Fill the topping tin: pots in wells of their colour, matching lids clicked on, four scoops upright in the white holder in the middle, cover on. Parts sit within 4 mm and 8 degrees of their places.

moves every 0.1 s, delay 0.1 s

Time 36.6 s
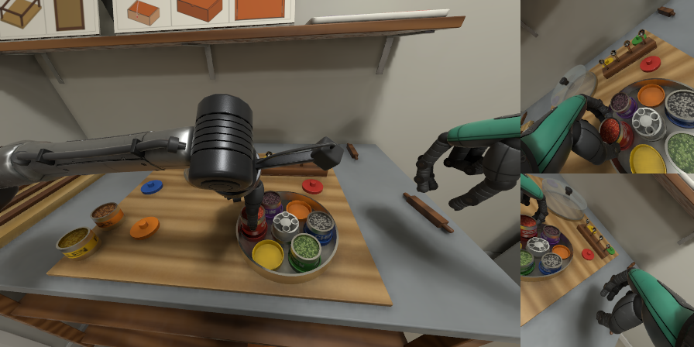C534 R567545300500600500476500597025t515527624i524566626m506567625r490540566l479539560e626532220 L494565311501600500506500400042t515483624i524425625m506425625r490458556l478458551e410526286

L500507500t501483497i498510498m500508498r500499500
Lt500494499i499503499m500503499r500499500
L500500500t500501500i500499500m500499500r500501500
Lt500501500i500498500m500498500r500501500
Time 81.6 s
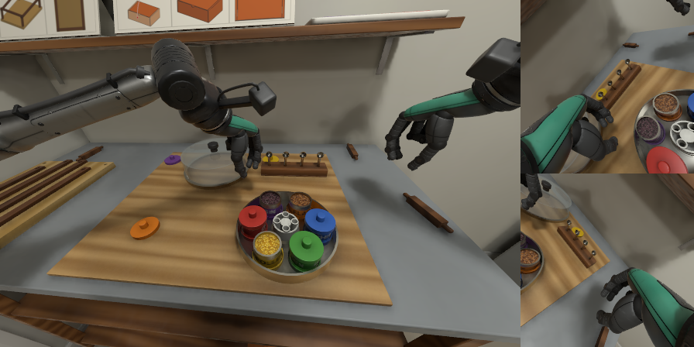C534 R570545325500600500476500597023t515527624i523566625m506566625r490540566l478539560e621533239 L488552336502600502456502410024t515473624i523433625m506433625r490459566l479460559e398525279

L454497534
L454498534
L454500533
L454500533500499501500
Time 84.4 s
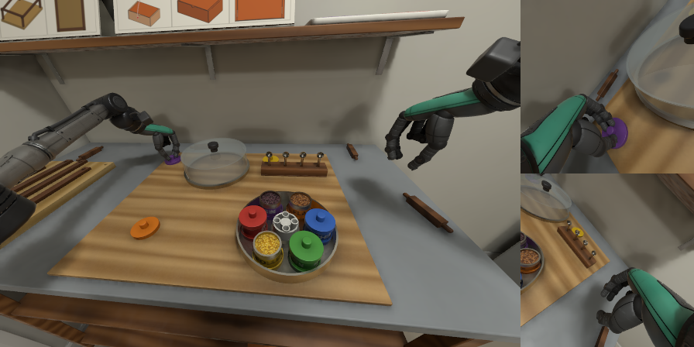C534 R570545325500600500476500597023t515527624i523566625m506566625r490540566l478539560e621533240 L419573390500600500456501410011t515468625i524442626m506443626r490459566l478461560e408535287

Lt500496499i500502499m500502499
L500501500t500491497i499504499m500505498r500500499l501500499
L501492500t501486495i499508498m499508497r500500497l501500497
L503479498t501484495i498509497m499509496e497488497
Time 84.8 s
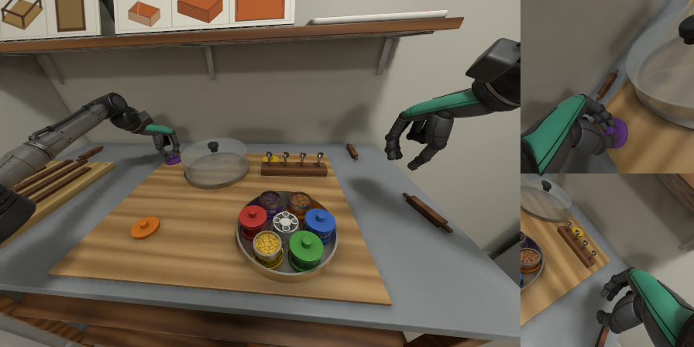C534 R570545325500600500476500597023t515527624i523566625m506566625r490540566l478539560e621533240 L419573390500600500456500410008t515467625i524443626m507443626r490459565l479461559e408535287

L510465493r500500497l501500497
L517458486r500500497l501499497
L527462479t501484495
L534469474r500500497l500500498
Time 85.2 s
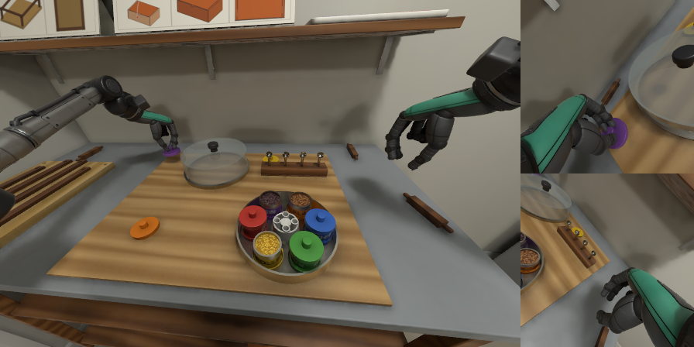C534 R570545325500600500476500597023t515527624i523566625m506566625r490540566l478539560e621533240 L424559386500600501456500410007t515466625i524444625m506444626r490460561l479460555e403529283

L539477471r500499497l500500498
L541482469
L543487468e488495489
L543491467r500499498l500499499e490494490
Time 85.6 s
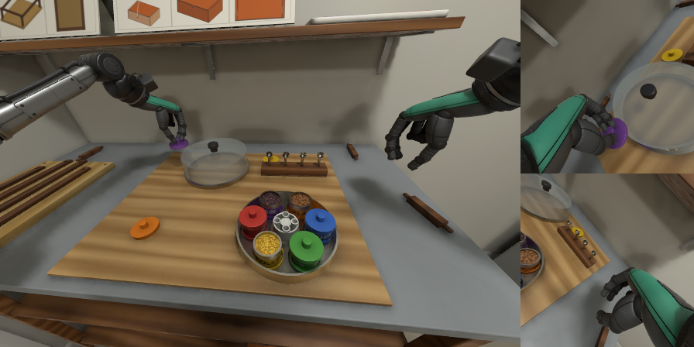C534 R570545325500600500476500597023t515527624i523566625m506566625r490540566l478539560e621533240 L440550374500600501457501410007t515466625i524444625m506444626r490459558l479460553e396527278

L544494467
L544497467
L544498467r499499499l500499499
L544500467
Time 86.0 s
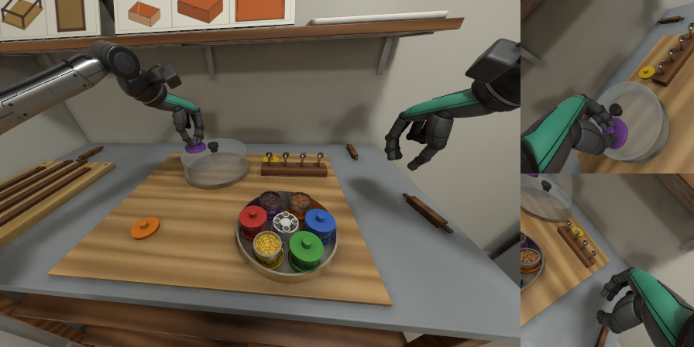C534 R570545325500600500476500597023t515527624i523566625m506566625r490540566l478539560e621533240 L458549360500600501457501410007t515466625i524444625m506444626r490458557l479459552e395526276

L544502467
L544504467499500500500e507494505
L544505467
L544506467
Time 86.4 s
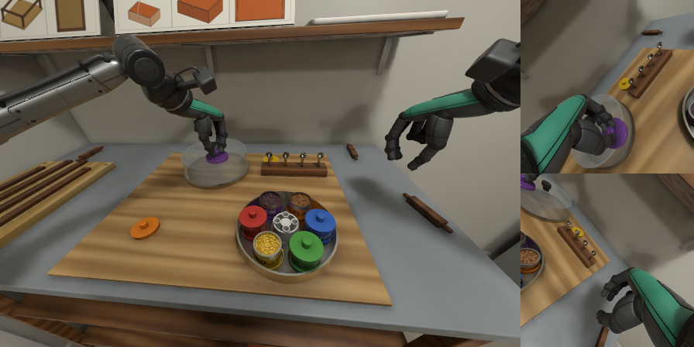C534 R570545325500600500476500597023t515527624i523566625m506566625r490540566l478539560e621533239 L476550346500600501457501410007t515466625i524444625m506444626r490457556l478458551e397525278

L543508467
L542509468
L541511469e519494512
L538513472e520495512
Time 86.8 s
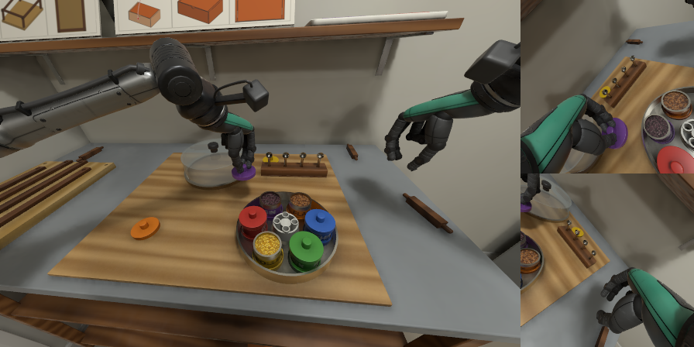C534 R570545325500600500476500597023t515527624i523566625m506566625r490540566l478539560e621533240 L492553334500600501457500410007t515466625i524444625m506444626r490457556l478458551e402524282

L528513479
L518513486499500500500
L508508493
hold
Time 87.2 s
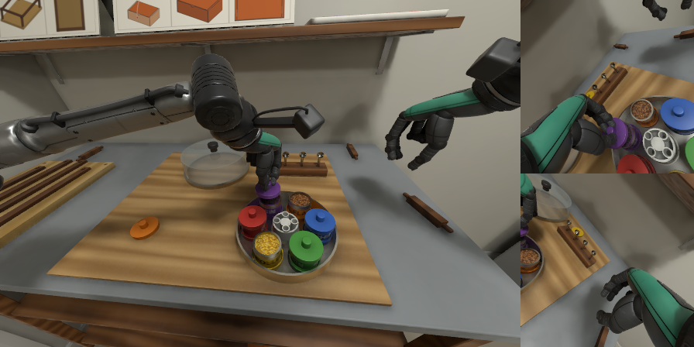C534 R570545325500600500476500597023t515527624i523566625m506566625r490540566l478539560e621533239 L504559324500600500457500410007t515466625i524444625m506444626r490457556l478458551e409523286

hold
hold
L499504500500500499500
L499508500
L500509499500500499500
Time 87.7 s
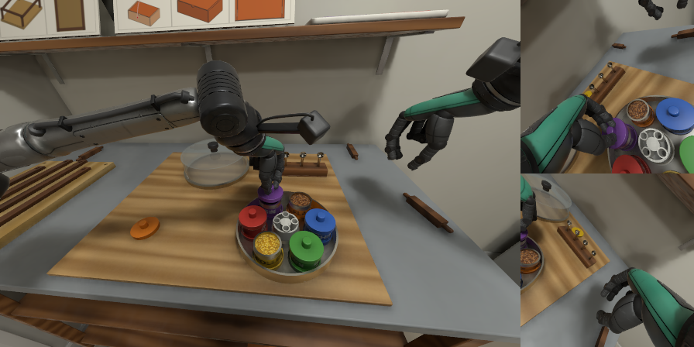C534 R570545325500600500476500597023t515527624i523566625m506566625r490540566l478539560e621533240 L504560324500600500457500410007t515466625i524444625m506444626r490457556l478458551e409524286

L500508499
L500508499500500499500
L500507500
L500508500
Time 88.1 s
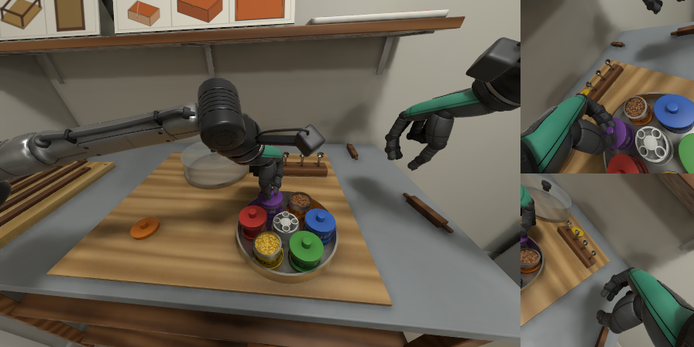C534 R570545325500600500476500597023t515527624i523566625m506566625r490540566l478539560e621533240 L504563324501600500457501410007t515466625i524444625m506444625r490457556l478458551e408526286

L500511500
L499513500
L499515501
L500515501
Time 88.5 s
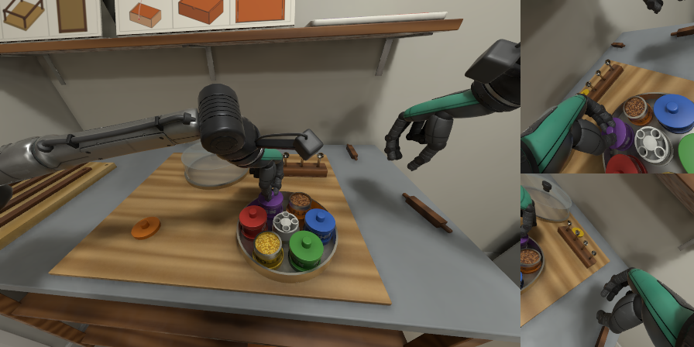C534 R570545325500600500476500597023t515527624i523566625m506566625r490540566l478539560e621533240 L504564325502600501457502410007t515466625i524444625m506444625r490457556l478458551e408527286

L500514501
L500509501
L500503500
L500497500
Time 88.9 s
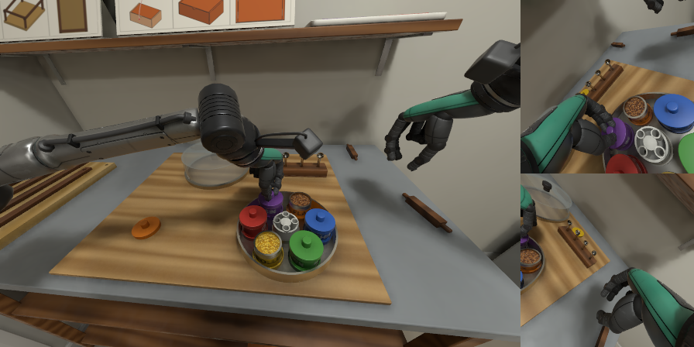C534 R570545325500600500476500597023t515527624i523566625m506566625r490540566l478539560e621533240 L504564325502600500457501410007t515466625i524444625m506444625r490457556l478458551e408527286

L500492500
L500491500
hold
hold
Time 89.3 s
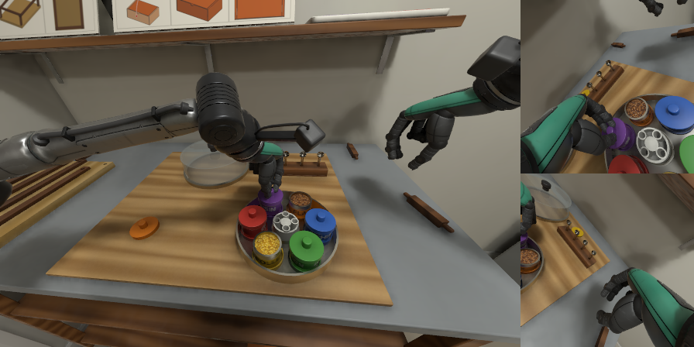C534 R570545325500600500476500597023t515527624i523566625m506566625r490540566l478539560e621533239 L504561324502600500457501410007t515466625i524444625m506444625r490457556l478458551e408526286

hold
hold
hold
L500504499t501492498i499504499m500504499
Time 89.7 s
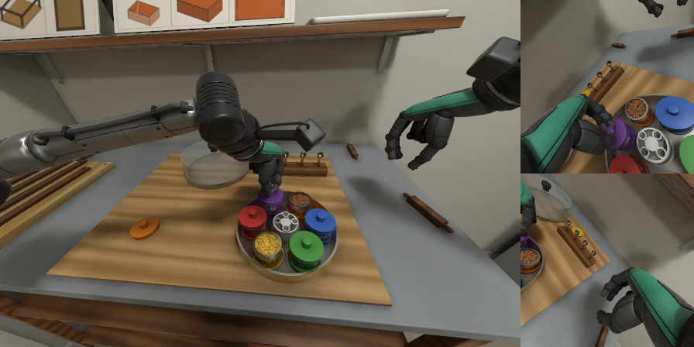C534 R570545325500600500476500597023t515527624i523566625m506566625r490540566l478539560e621533239 L504561324502600500457501410007t515466625i524444625m506444625r490457556l478458551e408526286

L500508499t500499500i500501500m500501500e498500499
L499506500t500501500i500499500m500499500
Lt500501500i500498500m500498500
L500499500t500502500i500497500m500497500
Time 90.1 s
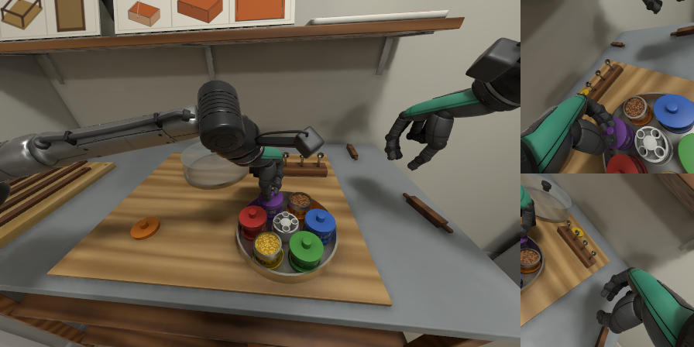C534 R570545325500600500476500597023t515527624i523566625m506566625r490540566l478539560e621533240 L504563324502600500457501410010t515468625i524443626m506443626r490457556l478458551e408526286

L500497500t500502500i500497500m500497500
L499490500t500508499i500492499m500491499r500501502l500501501
L495484499t500500499i500498499m500498499
L482484497t500504500i500495500m500494500r500502506l501502505
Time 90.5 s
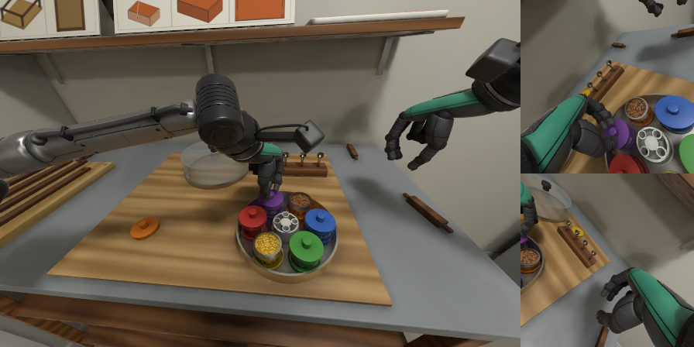C534 R570545325500600500476500597023t515527624i523566625m506566625r490540566l478539560e621533239 L503560324502600500457501410021t515473624i524436625m506436625r490458558l478459552e408524285

L468488495t500501500i500497500r500500504l501501504
L455494493r500500503
L447499492r500500502l500500502e459505466
L444504491500501501500r500500502e457507459
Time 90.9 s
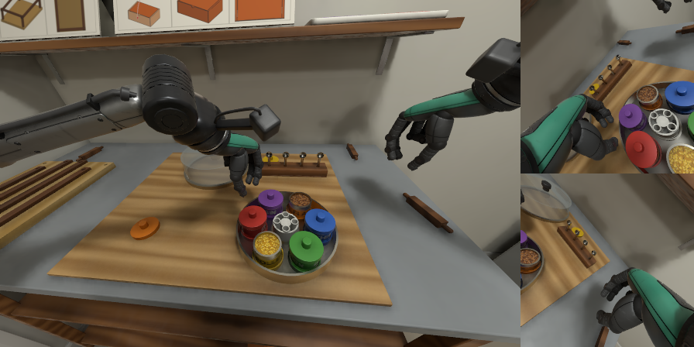C534 R570545325499600500476500597023t515527624i523566625m506566625r490540566l478539560e621533239 L490557322502600500457501410025t515474624i524434625m506433626r490459562l478460556e398525279

L443506491r500500502l500500502
L444507491500500501500r500500502
L444509492r500500502l501500502
L444510492
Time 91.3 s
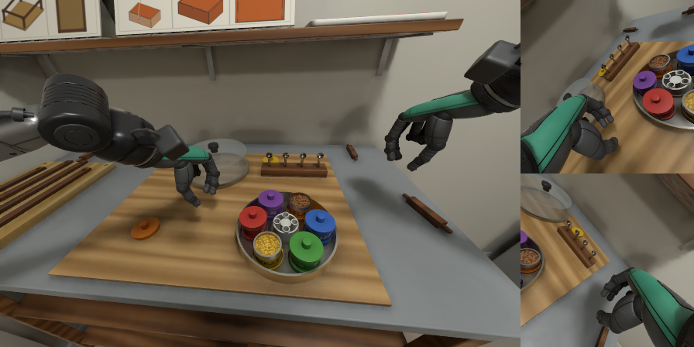C534 R570545325499600500476500597023t515527624i523566625m506566625r490540566l478539560e621533240 L463560319501600501456501410025t515474624i524433625m506433626r490459565l478461558e378531256

L444510492r500501501
L446510491500500501500
L450510492
L460508494
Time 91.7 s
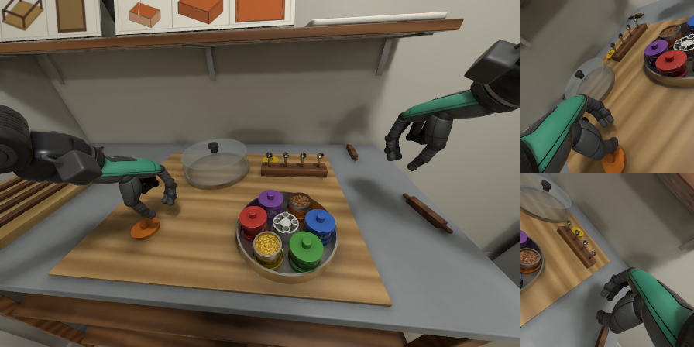C534 R570545325499600500476500597023t515527624i523566625m506566625r490540566l478539560e621533240 L443564316501600501456501410025t515474624i524433625m506433626r490460566l479461559e372533238

L472506496
L485503498e499504490
hold
hold
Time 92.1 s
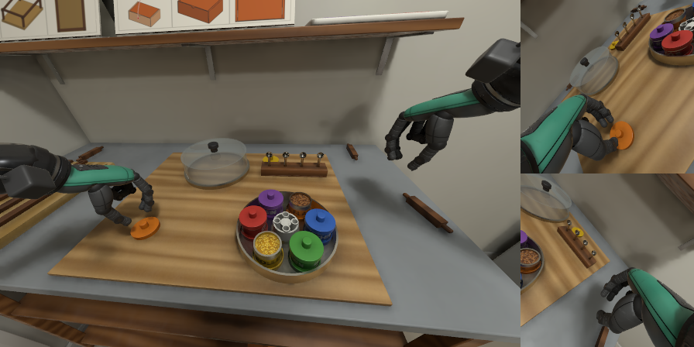C534 R570545325500600500476500597023t515527624i523566625m506566625r490540566l478539560e621533240 L433566314501600501456501410025t515474624i524433625m506433626r490460566l479461559e370533227

hold
L501507499t500497500i500502501m500503500
L501514499499500501500t500495500i500504501m500506500
L501517500t500495500i500505500
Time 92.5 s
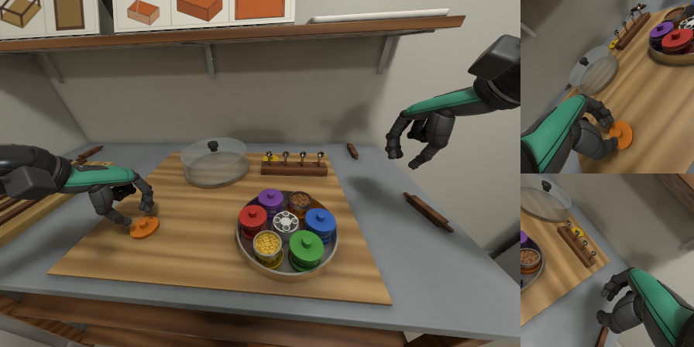C534 R570544325500600500476500597023t515527624i523566625m506566625r490540566l478539560e621533240 L433568314500600500456500410021t515471624i524435626m506436626r490460566l479461559e370534227

L501514500t500495500i500507500m500506500
L501511500t500496500i500507500m500506500
L500508499t500496500i500506500m500506500
Lt500495500i500507499m500506499
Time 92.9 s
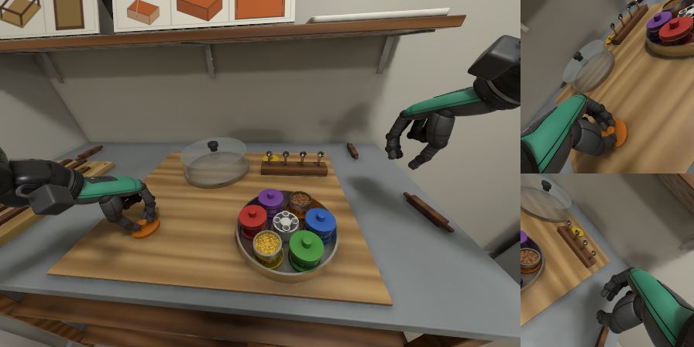C534 R570544325500600500476500597023t515527624i523566625m506566625r490540566l478539560e621533240 L434573314500600500456499410009t515467625i524442626m506443626r490460566l479461559e370534226

Lt500496499i499503499m500502499
Lt501490497i498505498m500503498r500499498l500500498
Lt501485494i498506497m500505496r500500497
L500500500i498507497m500506497l501500497
L502493501t501485495i498509497m500507497r500500497
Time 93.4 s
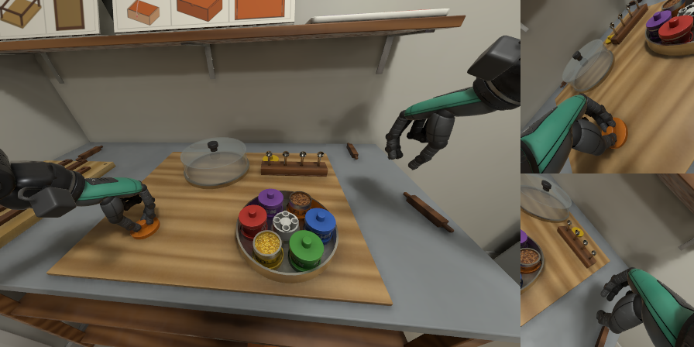C534 R570545325500600500476500597023t515527624i523566625m506566625r490540566l478539560e621533240 L434573314500600500456500410007t515466624i524443626m506444625r490460564l479461557e370534226

L507485501r500500497l501499498
L520479502l500500498
L534478503r500500497l500500498
L544480504
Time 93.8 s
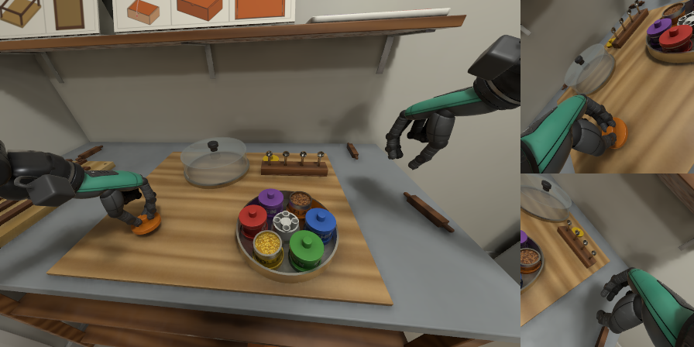C534 R570544325500600500476500597023t515527624i523566625m506566625r490540566l478539560e621533240 L439567315500600500456500410007t515465624i524444626m506444625r490460561l479460555e371533234

L549482505t502485495r500499497l500499498e511492548
L551484505e517490550
L552486505e521489550
L552489505r500499498l500499498e527490550
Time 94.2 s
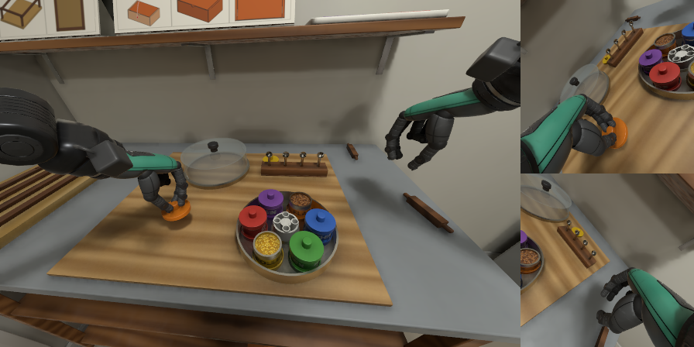C534 R570545325500600500476500597023t515527624i523566625m506566625r490540566l478539560e621533239 L457561316499600500456499410007t515465624i524444626m506444625r490459558l478459553e375531249

L553490506500501499500e530490547
L553490505e534489544
L552492504r500498499e537487540
L552493505
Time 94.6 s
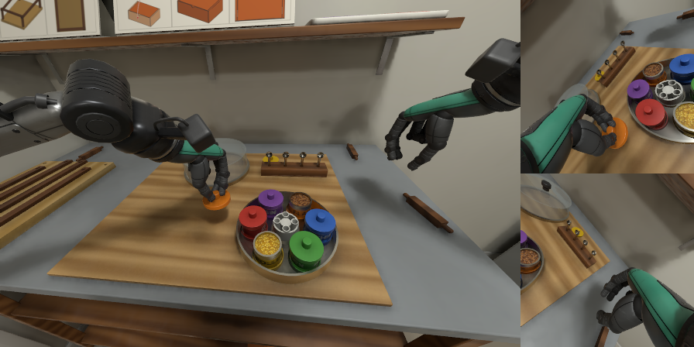C534 R570545325500600500476500597023t515527624i523566625m506566625r490540566l478539560e621533240 L481556319500600499456499410007t515465624i524444626m506444625r490458556l478458551e392525273

L553494505
L553496505
L553498505
L550502505e545493521
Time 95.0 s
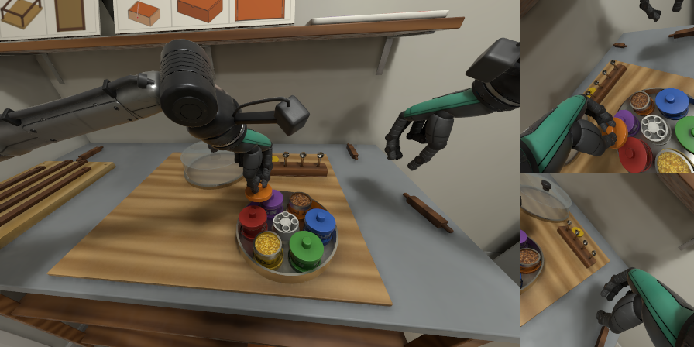C534 R570545325500600500476500597023t515527624i523566625m506566625r490540566l478539560e621533240 L500554320499600499456499410007t515465624i524443626m506444625r490457556l478458551e406522284

L545506504e541495516
L533510503e529498510
L520512502e517503506
L508508501
